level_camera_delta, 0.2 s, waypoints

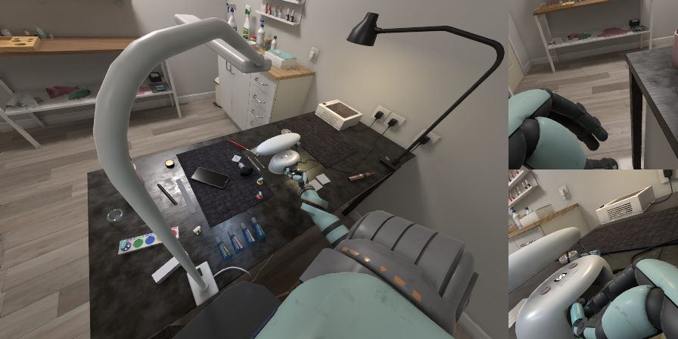R 207 535 482, -66 35 66, 70 -1 71, 0, tips 13 32 105, 14 47 106, 5 37 58. L -458 461 -24, 37 82 44, 76 0 -64, 17, tips 13 -24 104, 20 -54 105, 6 -54 106. Base. Head -40 41. Camera 579, 8 74 67, 99 -11 0

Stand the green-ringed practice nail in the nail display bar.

R458494473500487498500t501504499i501496499m500500500 L500501500500500500501t500500500m500499499 B500500500 E501500
